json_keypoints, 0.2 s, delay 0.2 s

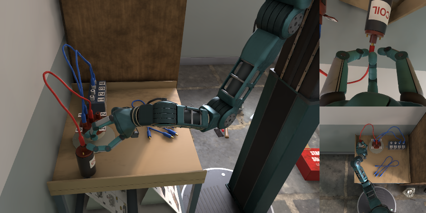R 679 65 155, 93 1 -36, 10 95 28, 21, tips 0 -19 150, 20 11 152, 12 -7 130. Base. Camera 659 632 705, -26 -74 -62, -96 29 5
{"arm": {"points": [567.7, 63.7, 198.3, 677.6, 46.0, 149.0, 681.4, 84.7, 160.4], "thumb": [0.0, -19.3, 149.7], "index": [19.8, 11.4, 152.3], "middle": [11.7, -6.8, 129.9]}, "base": [0.0, 0.0, 0.000]}

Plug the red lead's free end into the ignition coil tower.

{"arm": {"points": [582.8, 61.4, 208.4, 688.0, 45.1, 149.0, 694.9, 84.2, 166.1], "thumb": [0.0, -23.5, 151.8], "index": [20.2, 11.5, 152.4], "middle": [11.4, -6.7, 130.2]}}
